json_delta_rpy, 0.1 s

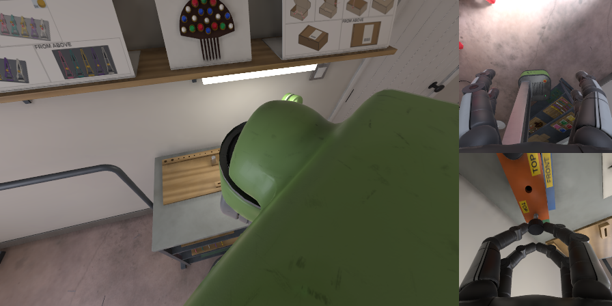R 233 -740 983, 35 5 -94, -18 98 -2, 20, tips 18 -17 147, 18 19 147, -18 6 142, -18 -6 143. L 47 569 1059, 0 0 -100, 100 -9 0, 126, tips 18 74 147, 18 -74 147, -18 -74 147, -18 74 147. Base. Head -60 52. Camera 68 -67 1666, 31 -54 -78, -87 -50 0

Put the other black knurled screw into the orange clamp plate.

{"right": {"position": {"x": 0.3, "y": 0.2, "z": -2.1}, "grip": 0.04}}
